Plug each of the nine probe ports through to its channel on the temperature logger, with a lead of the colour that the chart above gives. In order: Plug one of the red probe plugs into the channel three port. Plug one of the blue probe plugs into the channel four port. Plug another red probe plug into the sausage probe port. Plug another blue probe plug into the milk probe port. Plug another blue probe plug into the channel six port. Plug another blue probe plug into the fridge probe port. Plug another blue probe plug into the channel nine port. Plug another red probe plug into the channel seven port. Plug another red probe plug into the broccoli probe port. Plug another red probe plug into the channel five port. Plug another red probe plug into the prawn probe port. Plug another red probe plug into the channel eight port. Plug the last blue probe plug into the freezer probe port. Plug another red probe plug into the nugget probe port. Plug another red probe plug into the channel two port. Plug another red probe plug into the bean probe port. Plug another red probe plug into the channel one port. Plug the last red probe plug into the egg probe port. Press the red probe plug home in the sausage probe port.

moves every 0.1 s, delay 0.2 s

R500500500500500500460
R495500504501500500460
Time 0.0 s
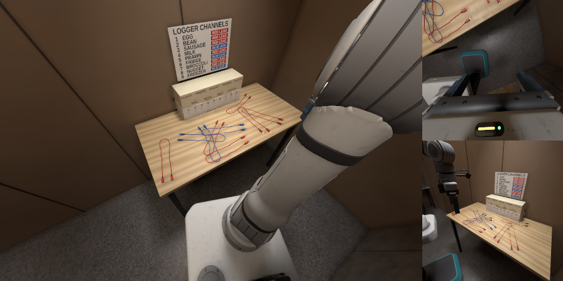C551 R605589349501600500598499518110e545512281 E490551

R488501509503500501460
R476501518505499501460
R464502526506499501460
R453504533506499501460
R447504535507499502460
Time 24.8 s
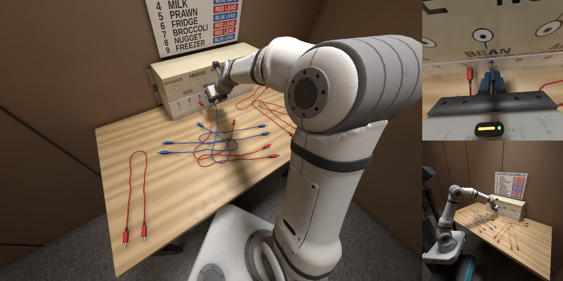C552 R504606398469582548585501553011e542521286 E526552

R494500509
R495500507
hold
hold
R498500502501500500500
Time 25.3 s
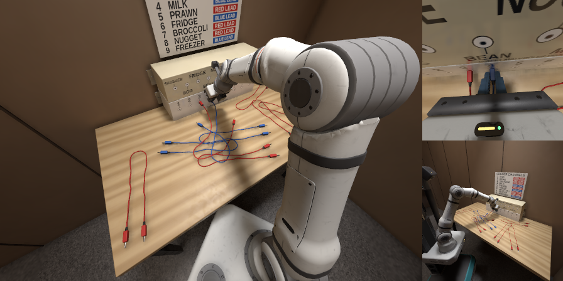C552 R503606399469582548585501553011e541522288 E526552

R500500498
R501500498500500500500
hold
hold
R501499498500500500518
hold
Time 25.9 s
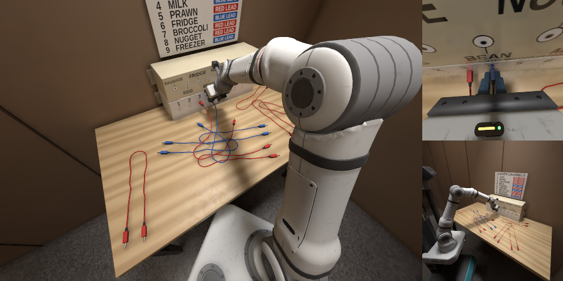C552 R504606399469582548585500553011e542521287 E526552

R504495492
R509491485499501500500
R518484473498502499500
R525479463496505498500
R532478457492511495500
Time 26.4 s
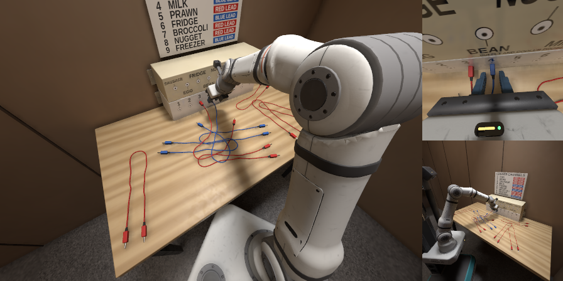C552 R506604395470582548585501553029e543520284 E526552

R535483458487518493500
R535492466486526494500
R532501475490532497500
R529509483501533499500
R526514488512530500500
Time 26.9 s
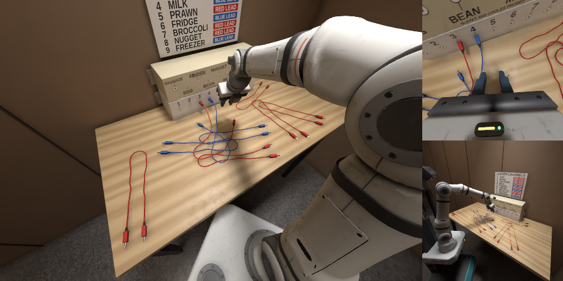C552 R522596376489591540597500526029e547514266 E526552

R520519491515521499500
R512523495512512499500
R505523498507506499500
R502518499
R500510500501501500500
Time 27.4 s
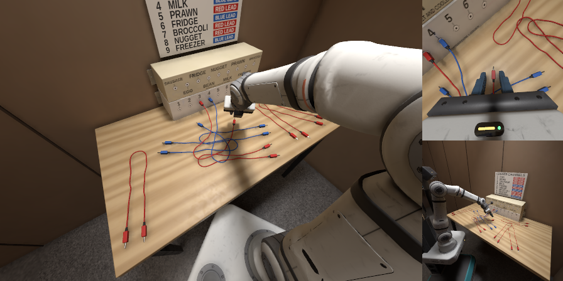C552 R532605371507583555599500488029e549512258 E526552

R500504500
hold
hold
R500504502500501500500
R500508503500503500500
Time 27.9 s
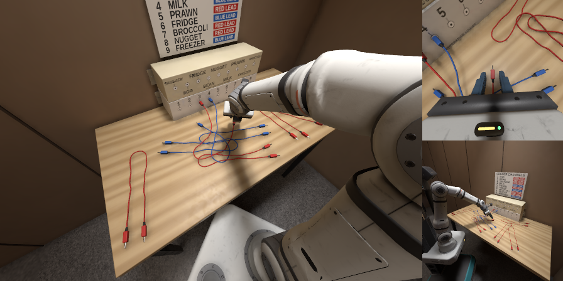C552 R532608371508582557599500486029e548512260 E526552

R500515504500503500500
R500518503500503500500
R500519502
R500515501
R500510500
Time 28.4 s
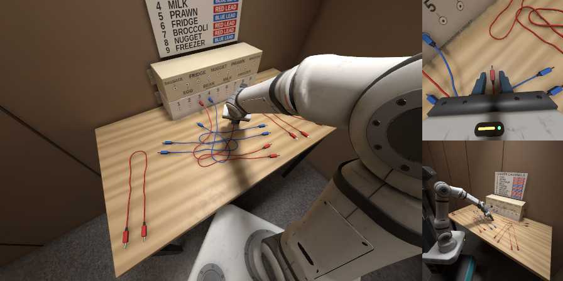C552 R532615372510582556598500482029e547513264 E526552

R500506500
R500503500
R500501500500500500471
hold
hold
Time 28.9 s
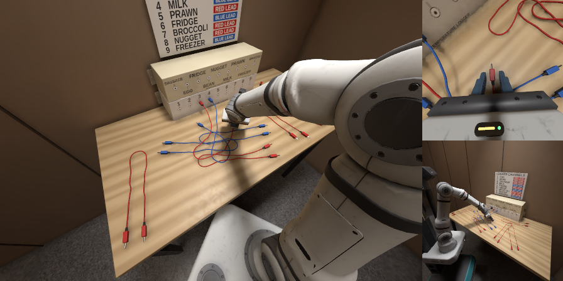C552 R532619372510582556598500482029e546514267 E526552

hold
hold
hold
R500498500
R500492500
R499483500500499500500
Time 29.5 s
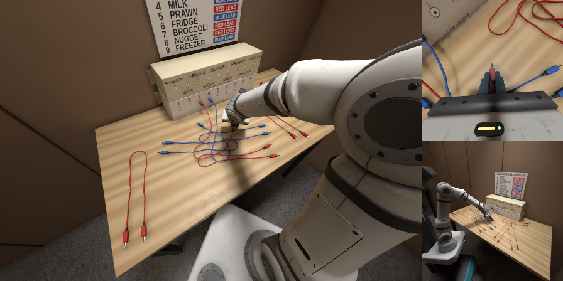C552 R532619372510582556598500482011e546514268 E526552

R496469499500497500500
R491457497500495500500
R482449494500491500500
R472449492500487500500
R461455489500482500500
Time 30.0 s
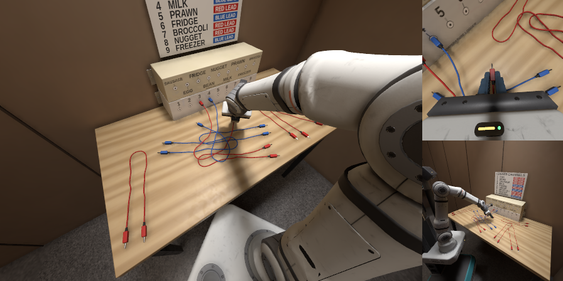C552 R531607372508582557599500486011e548513261 E526552

R452462486500479500500
R446471483500477501500
R442478482500476501500
R441481482500475501500
R441481486500477500500
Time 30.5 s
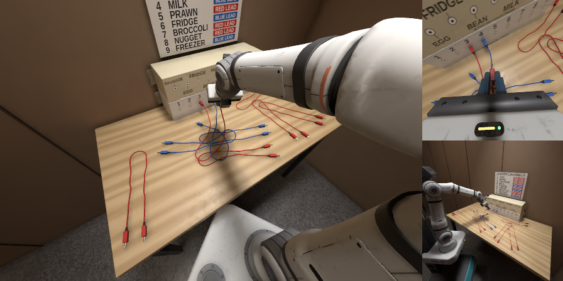C552 R510586366491582557599499516011e550511250 E526552

R444485500500481500500
R448491515500486501500
R459498525499491501500
R471501527
R482503522
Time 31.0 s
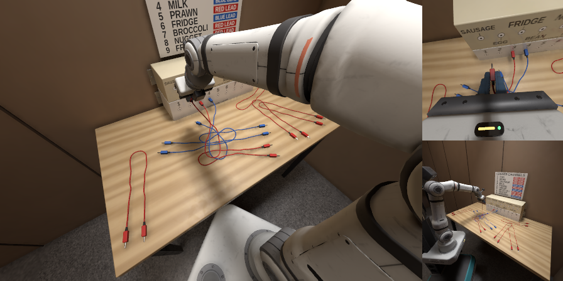C552 R482578363472582550587499550011e546512255 E526552

R490503515
R496501507
hold
hold
R500500500
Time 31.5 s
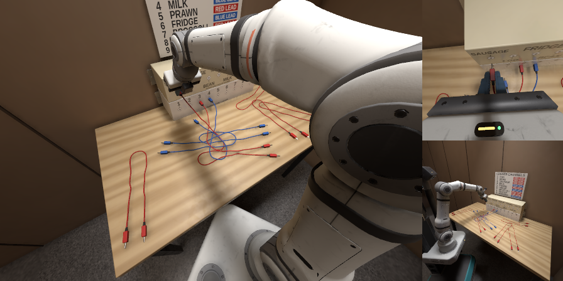C552 R473578372470582549585500553011e539514265 E526552

hold
R499500501
R498500503500499500500
R497500504
R497499504
R497499504
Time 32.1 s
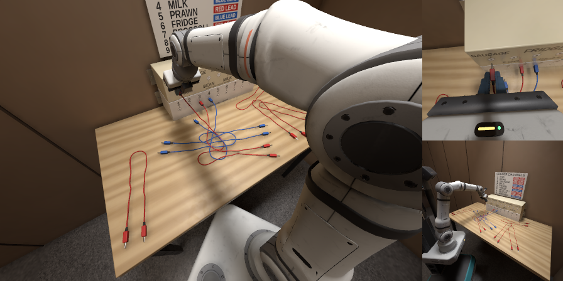C552 R472579373469582548585500553011e538515266 E526552

R497499505
R497500505
R497500505
R497500505
R496500506501500500500
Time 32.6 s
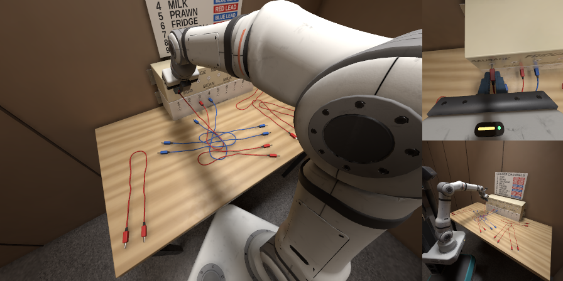C552 R471579375469582548585500553011e537515268 E526552

R496500507
R496500507
R495500508501500501500
R494501509
R495501508502500501500
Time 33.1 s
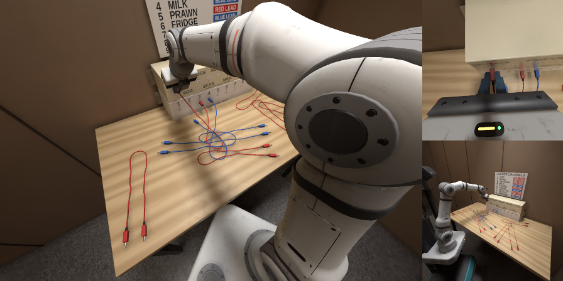C552 R469579377470583548585500553011e535516271 E526552

hold
hold
R499500502501500501500
R501500499500500500500
R501500498
hold
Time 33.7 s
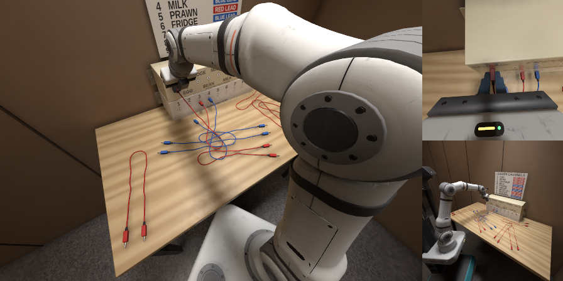C552 R469579378470582548585500553011e535517271 E526552

R501500498500500500500
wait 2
R501499499499500500518
hold
R504496494
R508493487
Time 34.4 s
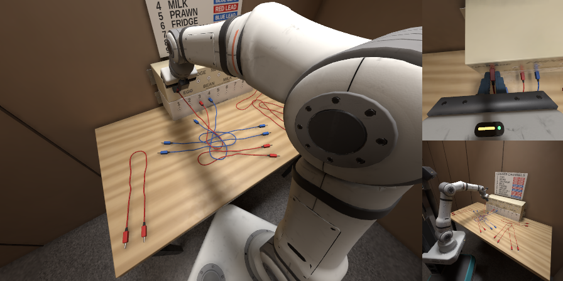C552 R469579378469582549585500553011e536516271 E526552

R516487477
R525484469498500499500
R536489472496499499500
R543500483493499499500
R546514505490499499500
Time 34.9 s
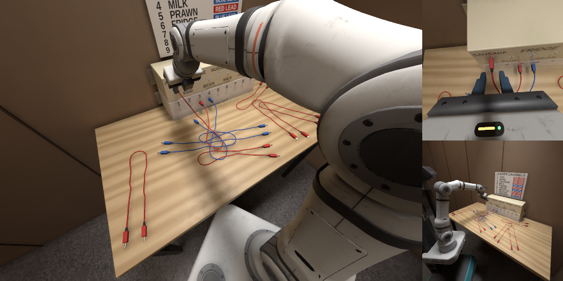C552 R475574369470583548585500553029e541514262 E526552

R543524521489499499500
R536536528489499498500
R526544524491499498500
R505549512494499499500
R486549501496500499500
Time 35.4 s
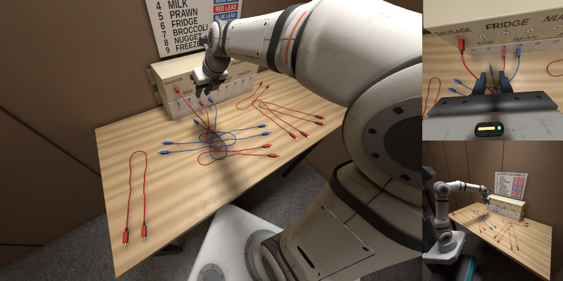C552 R496582372470589534584507554029e545514265 E526552

R474540492
R473529490
R478518492
R485511494
R493505497
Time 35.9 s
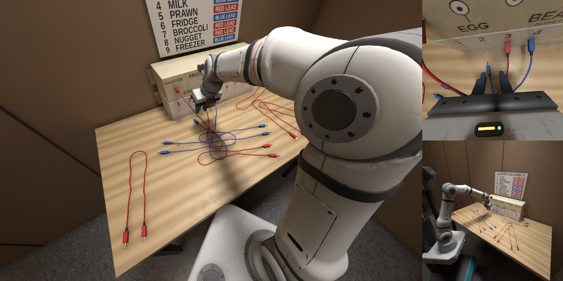C552 R491603373472592527583510554029e540517275 E526552

hold
R500500500
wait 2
R500503503503497500500
R500508506506495500500
R500515508509494499500
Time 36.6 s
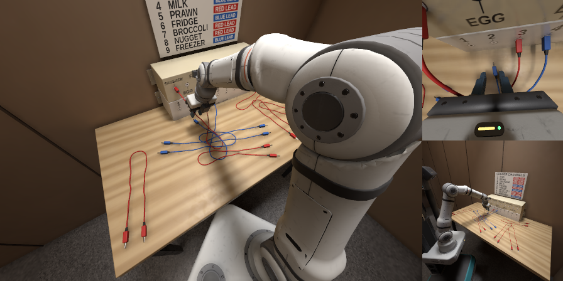C552 R487606371472592527583510554029e538518276 E526552

R500519508510493499500
R499519506507494499500
R500515504504497500500
R500511501
R500507500
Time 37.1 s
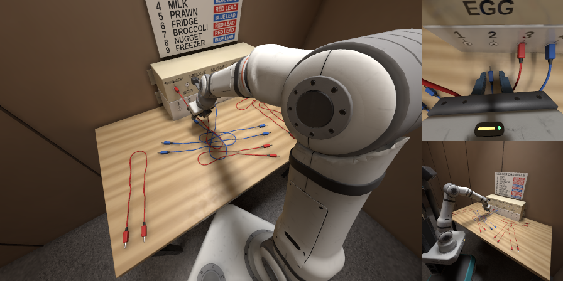C552 R487614375469588536577501564029e537518278 E526552

hold
hold
R500500500
hold
hold
R500502500501500500500
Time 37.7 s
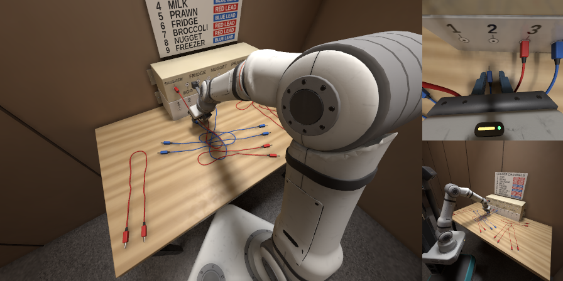C552 R486617375469588537577501564029e537519279 E526552

R500504500
R500506500
R500505500
R500505500
R500504500
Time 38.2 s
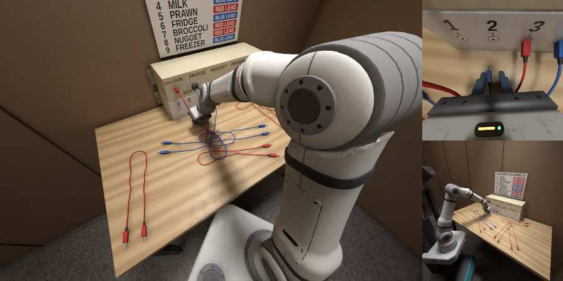C552 R486619375469587537577500564029e537519280 E526552

hold
R500500500
hold
hold
hold
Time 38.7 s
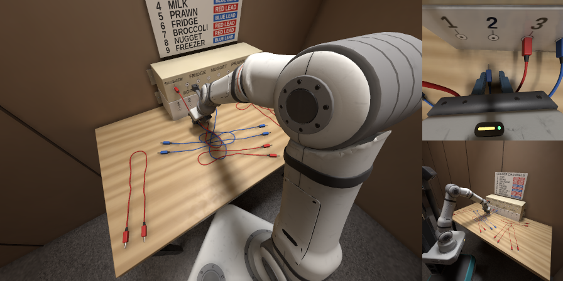C552 R486620375469587538577500564029e536519280 E526552

hold
hold
R500500500500500500471
hold
hold
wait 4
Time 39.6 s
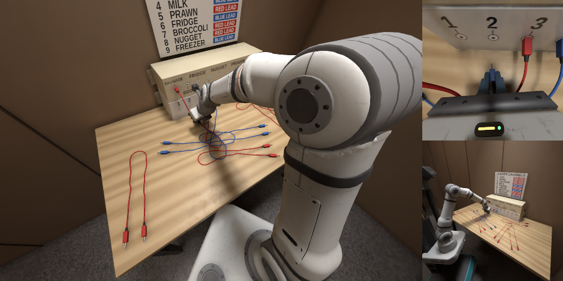C552 R487620375469587538577500564011e536519280 E526552

R500496501
R500491500
R500483500
R500477499
R500480500
R500489500
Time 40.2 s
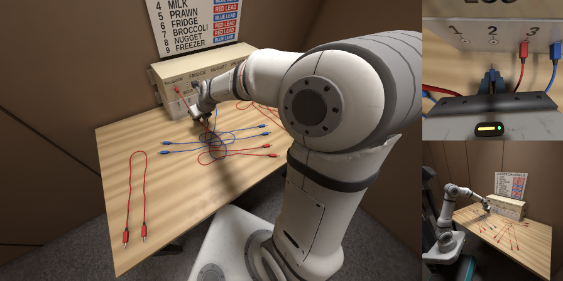C552 R486615375469587538577500564011e537519279 E526552

hold
hold
R500493500
R501484500
R503468501
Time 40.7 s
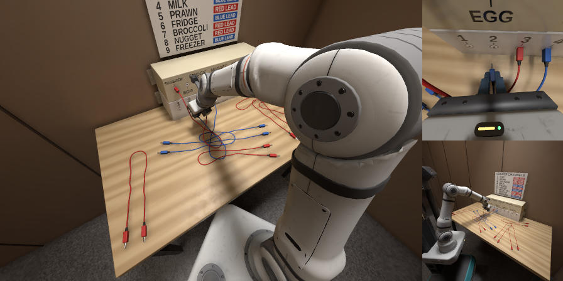C552 R486611375469587538577500564011e538518276 E526552

R508458503500501500500
R519453507501502500500
R530456511502503501500
R543466515502503502500
R551477518502504502500
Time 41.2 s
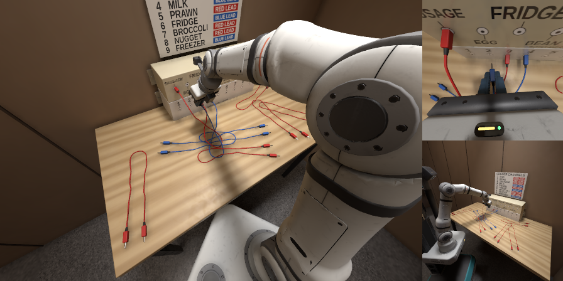C552 R492593377469587539578500563011e541516271 E526552

R555484520502504501500
R556486520502504501500
R556486521502504501500
R553487523502504501500
R540490532502504501500
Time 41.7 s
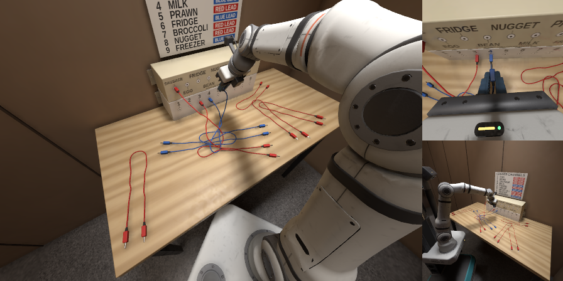C552 R518582386469584544582500557011e548515270 E526552

R524494541502503501500
R506500542
R494503536501501500500
R489503524
R491502515
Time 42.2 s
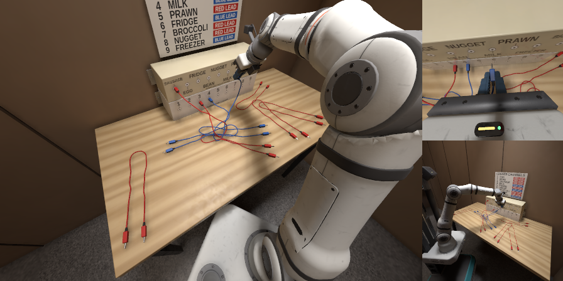C552 R532579404470583547584501554011e552519282 E526552

R495500507
R498500502
hold
hold
hold
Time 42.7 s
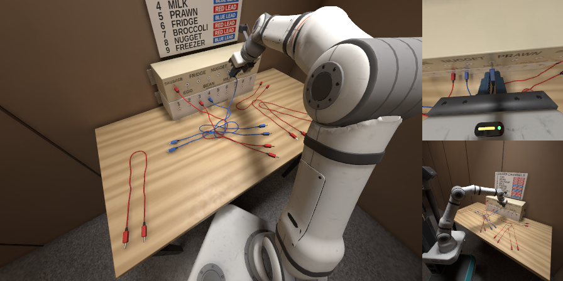C552 R529580409470583548585500553011e550522289 E526552

hold
hold
hold
R500500501
R499500502501500500500
R498500503
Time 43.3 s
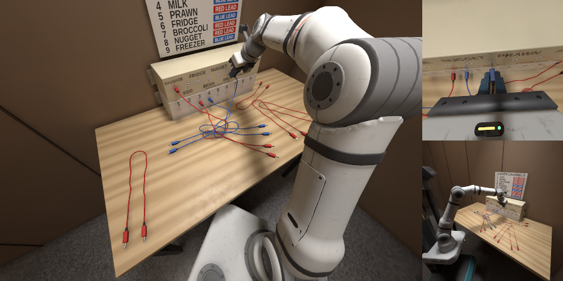C552 R529580409470583548585500553011e550522289 E526552

R497499504
R497499505
R497500505
R496500506
R495500507501501501500
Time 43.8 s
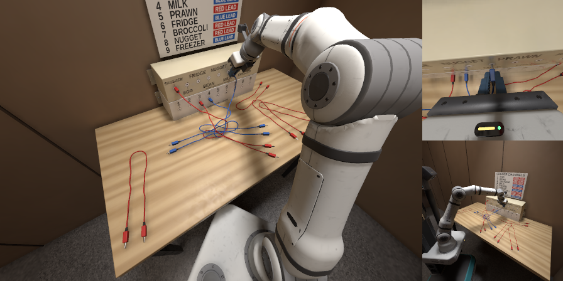C552 R528580411470582548585500553011e550523290 E526552

R495501507
R495501508
R494501509
R493501511502500501500
R500501500500500500500
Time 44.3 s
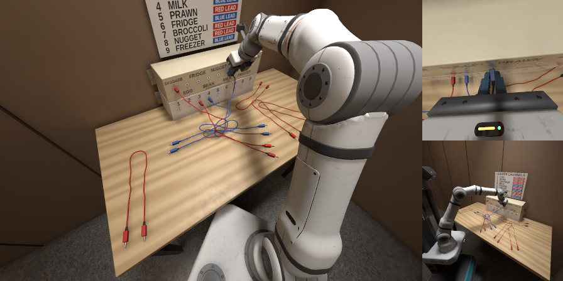C552 R527580413470583548585500552011e549524292 E526552

R500501500501500501500
hold
hold
hold
hold
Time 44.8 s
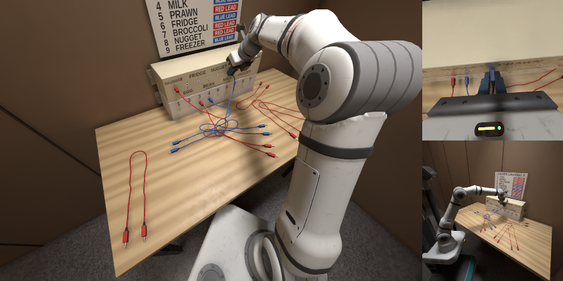C552 R527580413470582549585500552011e549524292 E526552

hold
R501500499500500499500
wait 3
R500500501
R499500502
R498500504
R497501505501500501500
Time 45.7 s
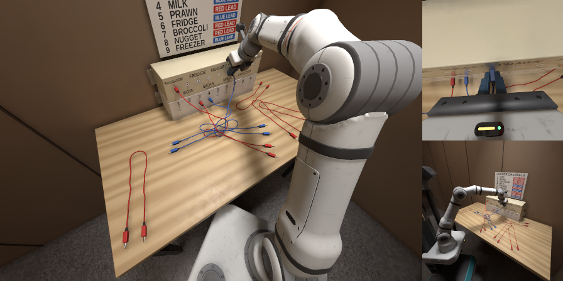C552 R527580413470582549585500553011e549524292 E526552

R496501506
R496501507
hold
hold
R498501503
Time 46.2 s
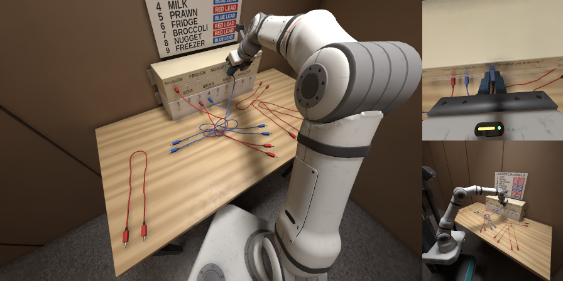C552 R526580414470583548585500553011e549524293 E526552

R500500500501500500500
R500500499
hold
hold
R500500500500500500518
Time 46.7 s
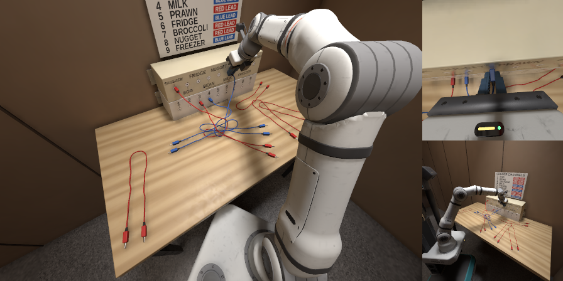C552 R527580413470582548585500553011e549524292 E526552

R501499499
R504496494500499500500
R508491485500498500500
R511485469500495500500
R510483456501491501500
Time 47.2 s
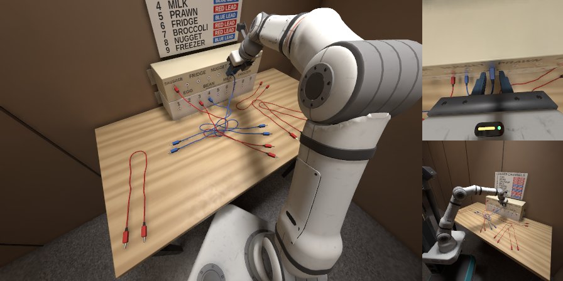C552 R528579412470582548585500553029e550523291 E526552

R499485445502483501500
R484492441501477501500
R466502444501472502500
R455508449501470503500
R449512453501469503500
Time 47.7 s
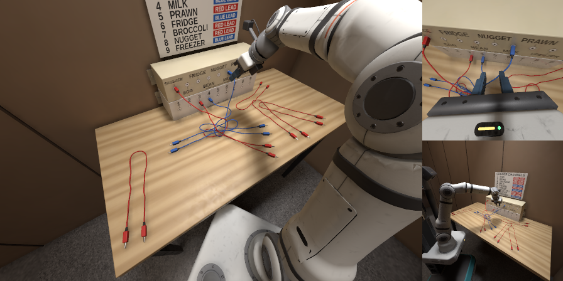C552 R526573387457581540568499573029e552515273 E526552

R448513454501469503500
R448514454501469503500
R448514454500469503500
R449513453500470503500
R450513453500470503500
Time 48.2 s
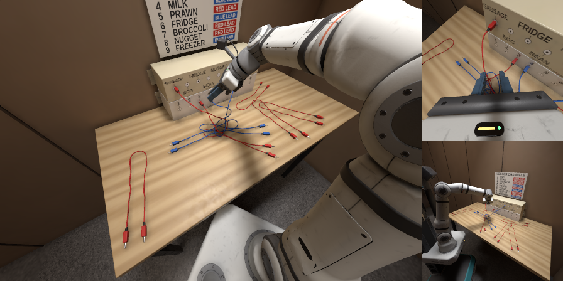C552 R501579363438578514521499598029e550513265 E526552

R450515453500471503500
R452519455499473503500
R457529459499476502500
R463537465499479502500
R474544476499485501500
